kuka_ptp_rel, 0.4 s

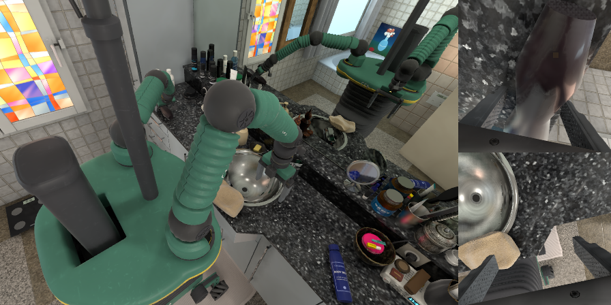R joints -5 12 -5 122 1 46 -1, 407 -191 1063, 0 0 -100, 0 -100 0, 110. L joints 44 79 -10 56 -37 23 -106, 437 767 834, 3 57 -82, -100 6 0, 78. Torso joints 716. Base. Camera -69 -439 1743, 49 50 -72, 77 -63 9

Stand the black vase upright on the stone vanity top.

L: PTP_REL {A1 -0.10, A2 0.14, A3 -0.12, A4 -0.16, A5 -0.06, A6 0.09, A7 0.12}
L: GRIP(13.7)
